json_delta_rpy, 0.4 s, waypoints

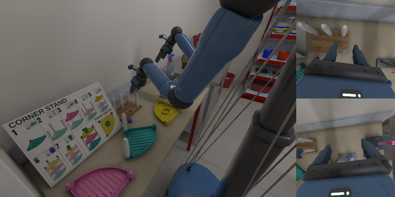R 582 -347 1125, 50 3 -86, 5 -100 0, 94. L 590 -34 1000, 48 -7 -87, -14 -99 0, 48. Base. Camera 55 606 1460, 47 -70 -54, -83 -56 0

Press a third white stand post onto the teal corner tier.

{"right": {"position": {"x": 0.1, "y": 0.2, "z": -0.1}}, "left": {"position": {"x": 0.3, "y": 0.2, "z": -26.8}}, "base": {"forward": 0.1, "left": 0.1, "turn_left": 0.0}}
